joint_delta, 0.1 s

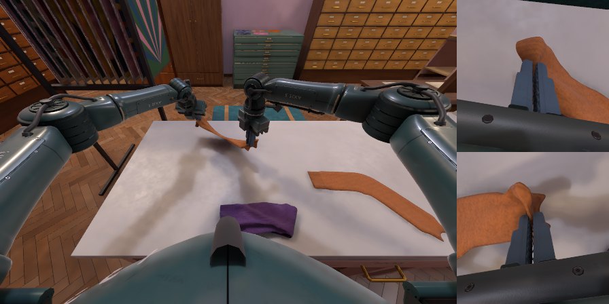R joints 92 19 -97 72 -86 85 -68, 545 -83 913, -1 0 -100, -86 -51 0, 4. L joints 87 19 -97 54 -105 53 -147, 717 137 912, 55 -9 -83, -16 -99 0, 4. Torso joints 365. Base. Head 0 45. Camera 110 -1 1295, 71 0 -71, 0 -100 0

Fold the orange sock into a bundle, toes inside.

R500501500501500500500502 L500500500501499501501502 B496472500
